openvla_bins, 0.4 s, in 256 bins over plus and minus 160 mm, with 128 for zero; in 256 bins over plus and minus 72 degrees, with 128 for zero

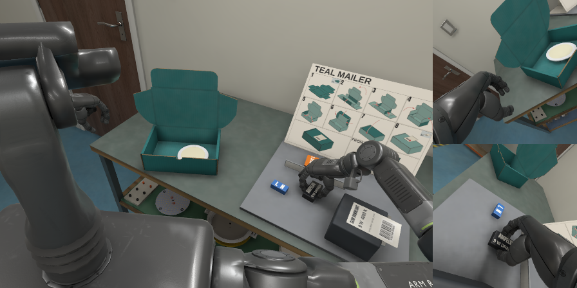R 296 143 794, -3 76 64, -76 -44 49, 31, tips 15 23 124, 23 69 125, 6 69 125, -10 40 61, -21 39 55. L -372 -62 813, 6 65 76, -50 68 -54, 32, tips 15 -23 125, 24 -70 125, 6 -70 126, -10 -40 66, -21 -39 59. Base. Camera 1441, 3 -76 -65

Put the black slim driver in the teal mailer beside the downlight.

128 124 124 128 128 128 44 128 128 128 128 128 128 128 128 128 128 129 126 127 128 126 128 128 128 128 128 128 85 128 128 128 128 128 128 128 128 128 128 128 128 128 128 128 128 128 128
